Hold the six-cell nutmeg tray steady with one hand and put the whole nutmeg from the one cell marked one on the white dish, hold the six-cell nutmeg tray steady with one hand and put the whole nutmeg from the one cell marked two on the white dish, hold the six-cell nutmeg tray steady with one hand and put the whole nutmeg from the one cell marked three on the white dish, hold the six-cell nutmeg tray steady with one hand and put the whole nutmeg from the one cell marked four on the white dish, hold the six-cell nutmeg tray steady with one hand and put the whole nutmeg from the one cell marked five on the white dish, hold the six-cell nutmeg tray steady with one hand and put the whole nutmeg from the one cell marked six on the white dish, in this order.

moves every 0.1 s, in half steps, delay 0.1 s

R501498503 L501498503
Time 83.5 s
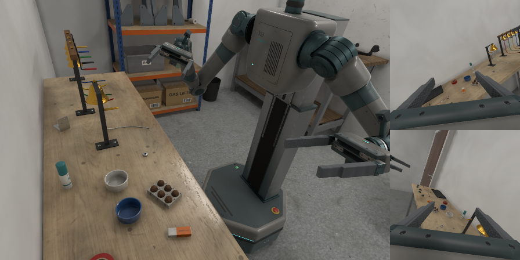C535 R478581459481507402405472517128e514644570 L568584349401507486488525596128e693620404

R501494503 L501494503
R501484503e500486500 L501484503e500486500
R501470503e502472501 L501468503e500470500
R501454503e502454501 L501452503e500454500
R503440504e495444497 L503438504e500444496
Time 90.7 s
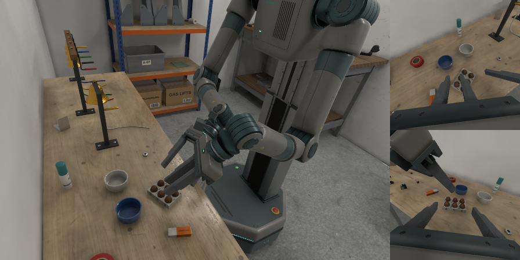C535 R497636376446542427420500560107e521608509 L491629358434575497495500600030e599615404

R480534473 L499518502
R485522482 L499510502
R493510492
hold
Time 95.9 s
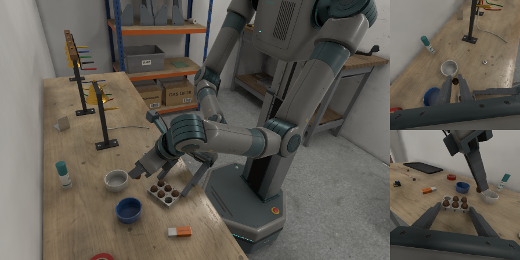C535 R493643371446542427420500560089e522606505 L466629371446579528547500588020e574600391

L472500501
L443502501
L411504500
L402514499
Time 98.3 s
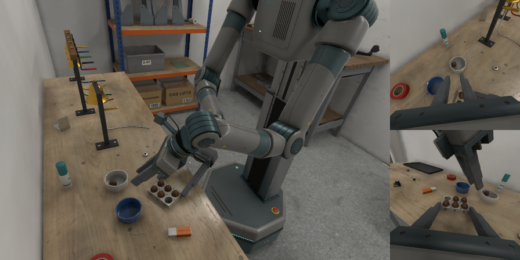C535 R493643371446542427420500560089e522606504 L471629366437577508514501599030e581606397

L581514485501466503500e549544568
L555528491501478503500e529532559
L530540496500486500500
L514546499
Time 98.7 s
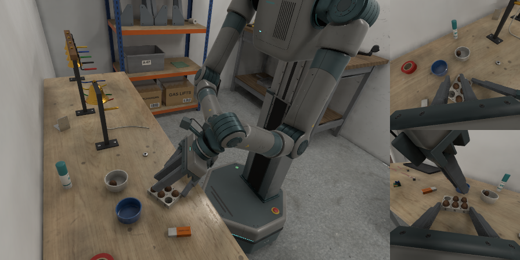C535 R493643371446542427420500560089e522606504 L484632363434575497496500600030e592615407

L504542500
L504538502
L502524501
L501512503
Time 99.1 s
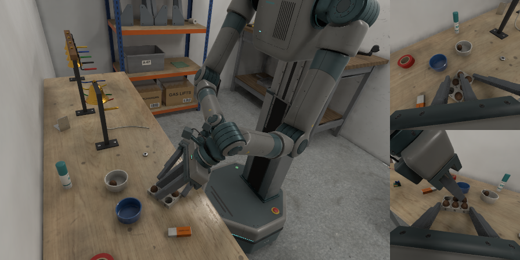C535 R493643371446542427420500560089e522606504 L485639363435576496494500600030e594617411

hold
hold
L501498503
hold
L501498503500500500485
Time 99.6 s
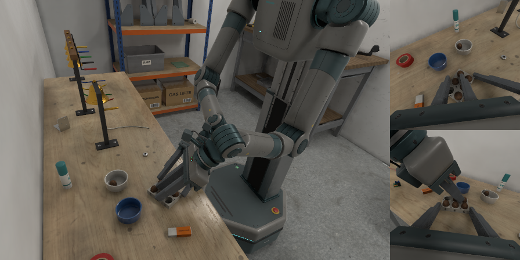C535 R493643371446542427420500560089e522606504 L485640363435576496494500600030e594617412

hold
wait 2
L501490503500500500492
L501476503
L499456502500502500500
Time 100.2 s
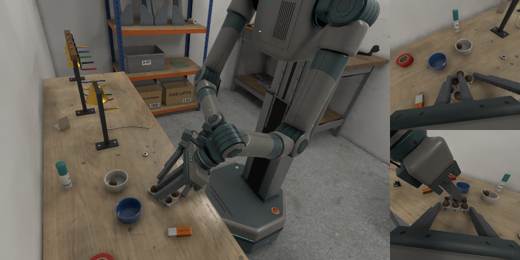C535 R493643371446542427420500560089e522606504 L485640363435576496494500600020e594617412

L495436504500504500500
L485436508498514499500
L471454516499526497500e465472451
L457476520498536495500e459466441
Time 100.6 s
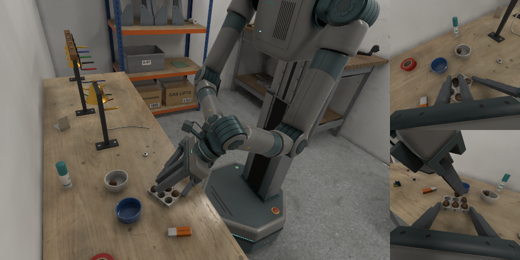C535 R493643371446542427420500560089e522606504 L484632363435576497496500600020e592615410

L450490525500542496500e453460440
L446494528500546496500
L446494528500546496500
L449494527498544495500
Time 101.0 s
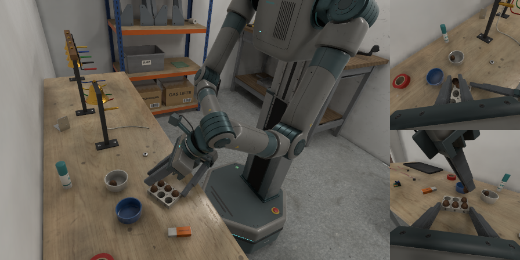C535 R493643371446542427420500560089e522606504 L476629367438577511518500598020e585610400

L453496524497540496500
L462496520499534497500
L472496514499526497500
L483496511
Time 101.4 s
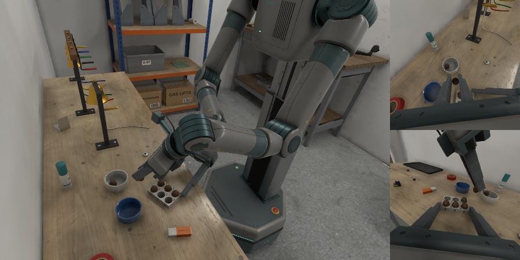C535 R493643371446542427420500560089e522606504 L468629370444579525540500592020e576602394

L492496507500508500500
hold
hold
hold
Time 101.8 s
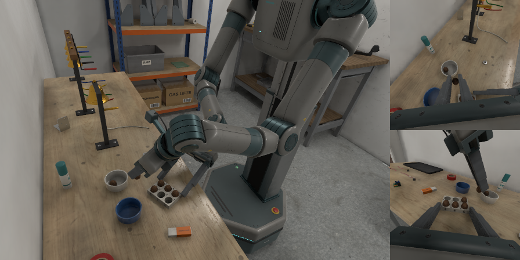C535 R493643371446542427420500560089e522606504 L466629371446579529547500588020e573600392

L487500507
L471502511
L447506519
L433512523
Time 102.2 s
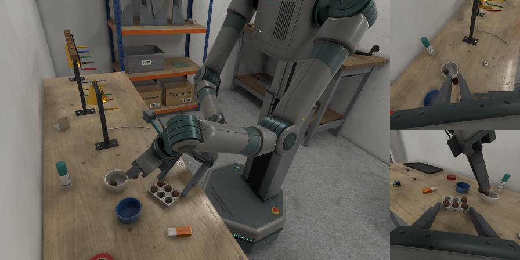C535 R493643371446542427420500560089e522606505 L463629372446579529547500588020e571599393

L440524522
L460536515
L482534508
L494524506497500501510
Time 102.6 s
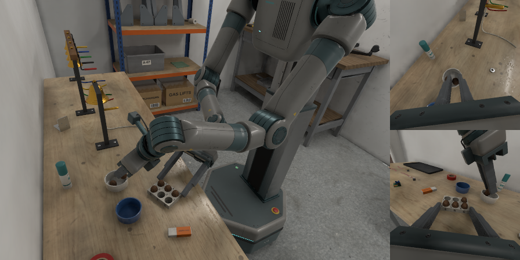C535 R493643371446542427420500560089e523606504 L454634375447579529547499588020e564596395

L500512504497500501507
hold
hold
L502498501500500500500
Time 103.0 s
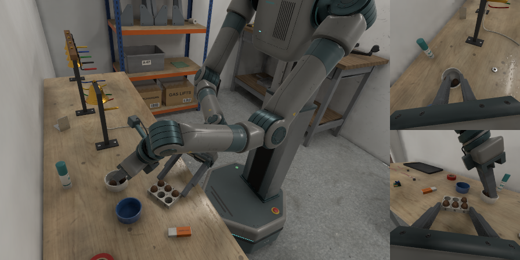C535 R493643371446542427420500560089e522606504 L453636375446579528547500588027e564596396

hold
hold
hold
hold
L501482503
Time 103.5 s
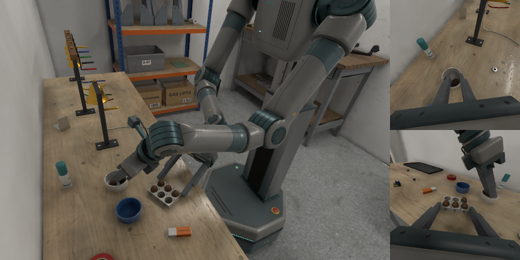C535 R493643371446542427420500560089e522606504 L454636375446579528547500588027e564596396

L504468502500498500500
L518456496499490497500
L537458491498480495503
L559470484498468492500
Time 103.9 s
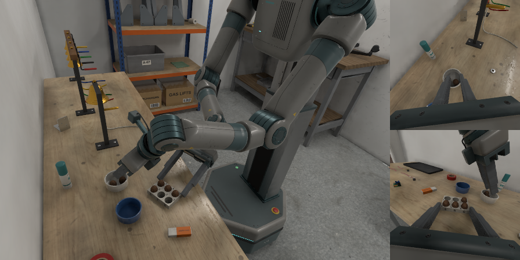C535 R493643371446542427420500560089e523606504 L455632374446580527545500590029e564596395

L574486481497460489500
L583496477498456487500e558542515
L585502478498456487500e555538516
L578504479498460487500e549532515
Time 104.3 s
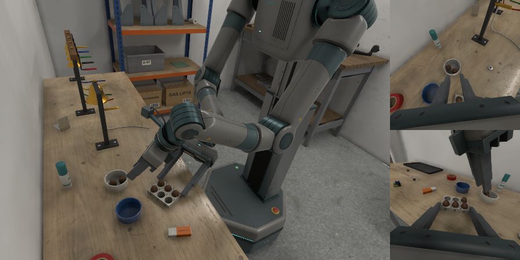C535 R493643371446542427420500560089e523606504 L467629371446583514524500597030e572603398

L567508482497464489500
L548518487498474492500
L532530492498484495500
L515538497499492497500
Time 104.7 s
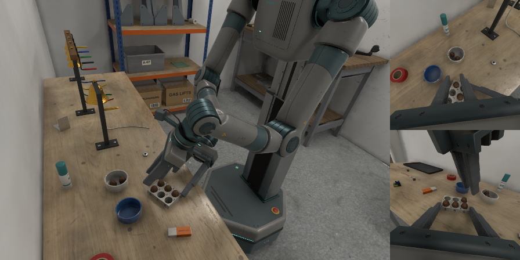C535 R493643371446542427420500560089e522606504 L477631368449586503505500600030e580608401

L507542499
L504540502
L501534503
L501522503
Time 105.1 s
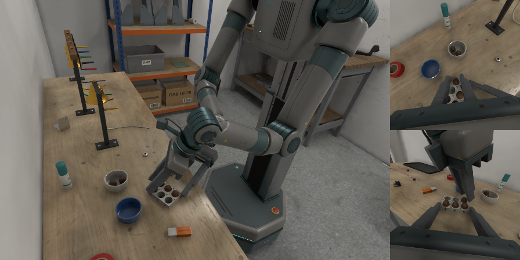C535 R493643371446542427420500560089e522606504 L478638367450587501503500600030e582610403

hold
L501502503
hold
hold
L501498503500500500485
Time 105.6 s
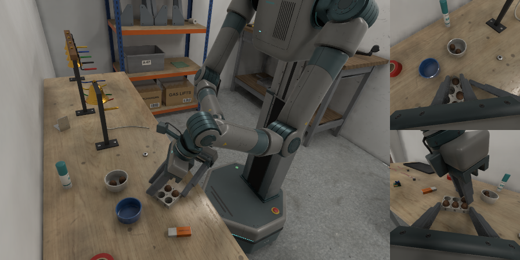C535 R493643371446542427420500560089e522606504 L478641367450587501503500600030e583610404

hold
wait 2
L501496503500500500492
L501482503
L501464503
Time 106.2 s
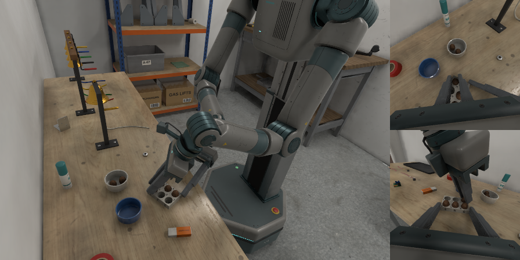C535 R493643371446542427420500560089e522606504 L478641368450587501503500600020e583610404

L496442503499504502500e484484480
L490432506501510503500e479478472
L477444508502524505500
L466464511504534509500
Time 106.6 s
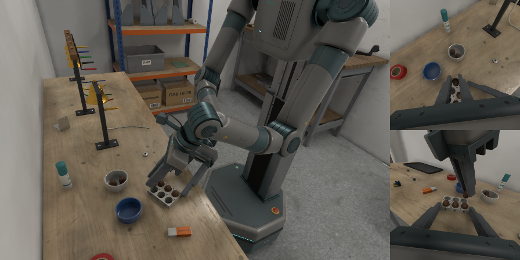C535 R493643371446542427420500560089e522606504 L477632368449586503506500600020e581609402

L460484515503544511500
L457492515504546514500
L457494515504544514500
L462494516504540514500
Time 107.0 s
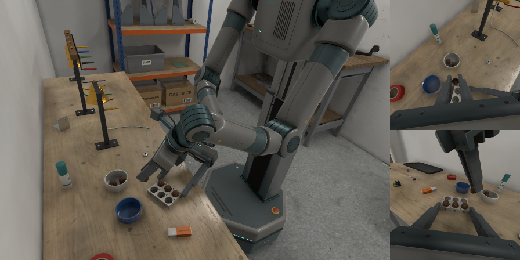C535 R493643371446542427420500560089e523606504 L471629370447583517529499596020e577604396

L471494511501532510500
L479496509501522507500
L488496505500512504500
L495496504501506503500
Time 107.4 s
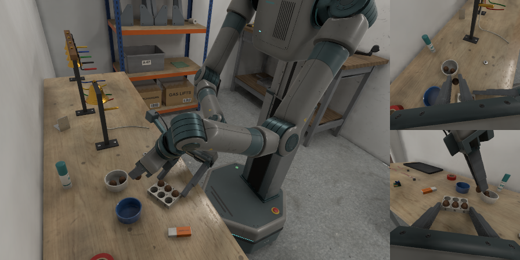C535 R493643371446542427420500560089e523606505 L466629371446580527545500589020e573600393

hold
hold
L501498503
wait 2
L483500511
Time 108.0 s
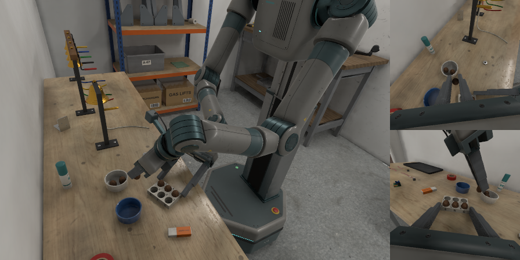C535 R493643371446542427420500560089e522606504 L465629371446579529547500588020e573600392

L460502519
L425504532
L402506538
L406520538
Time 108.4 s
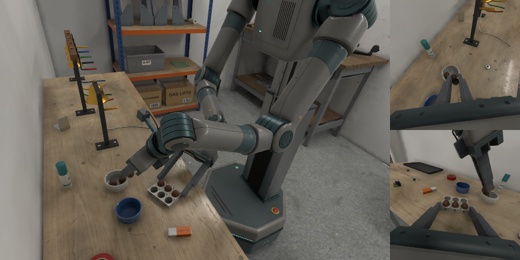C535 R493643371446542427420500560089e522606505 L458630374446579529547499588020e569598393

L426532530
L458536518
L481528510497500501510
L496518503497500501507
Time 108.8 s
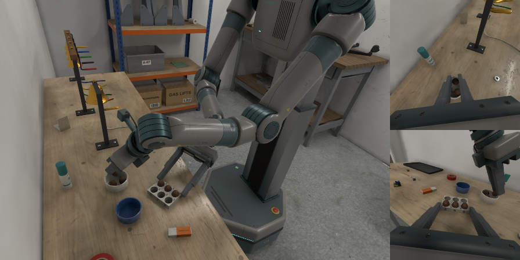C535 R493643371446542427420500560089e523606504 L446635378446579529547499588023e558593397

hold
hold
L501498503
hold
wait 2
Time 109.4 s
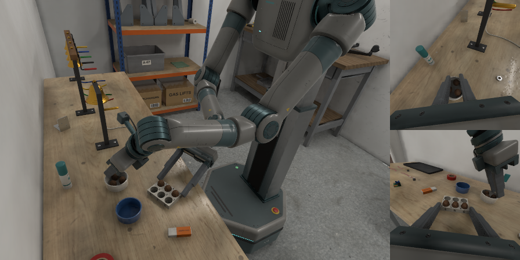C535 R493643371446542427420500560089e523606504 L446636378446579528547500588027e558593397

hold
L501482503
L506468501
L530456496500498500500
L560458487501496498503
L592470477499494497500e569538478
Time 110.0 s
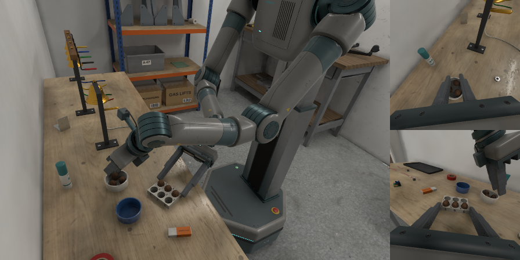C535 R493643371446542427420500560089e523606504 L447633378446579528547501588027e559593397

L615484469499492497500
L630496466499492497500
L635500466500492496500
L636500467500492496500
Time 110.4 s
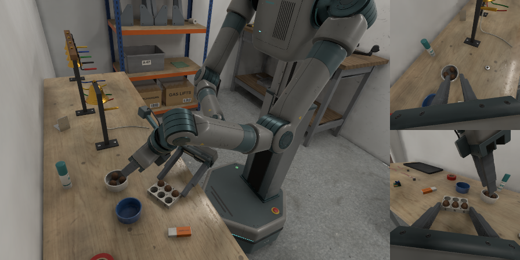C535 R493643371446542427420500560089e522606504 L463629374446580525543501590030e572601394

L632502467500492496500
L621506470499494497500
L605508475499494497500
L576518482
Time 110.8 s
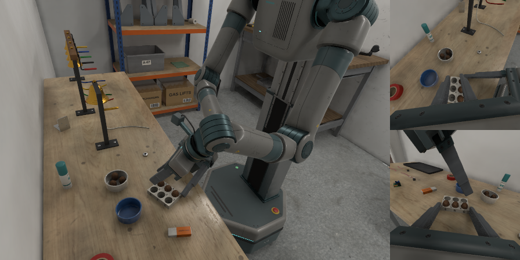C535 R493643371446542427420500560089e522606504 L485630368446581522539500592030e589607393

L547528489
L523538496
L510542499
L504540502
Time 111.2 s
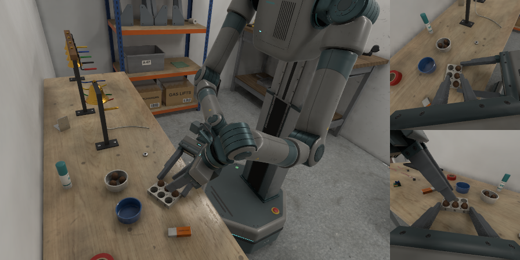C535 R493643371446542427420500560089e522606504 L495634366446582521537500593030e598610393

L504534502
L501522503
hold
L501502503
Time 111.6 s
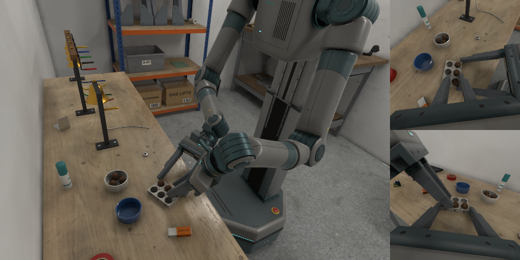C535 R493643371446542427420500560089e522606504 L495640365447582521537500593030e599611395

hold
hold
L501498503500500500485
hold
hold
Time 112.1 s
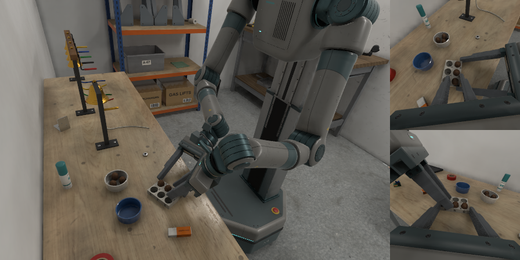C535 R493643371446542427420500560089e522606504 L495640366447582521537500593022e599611395

hold
L501488503
L501472503500500500492
L494450503
L478432506500502500500e468480476
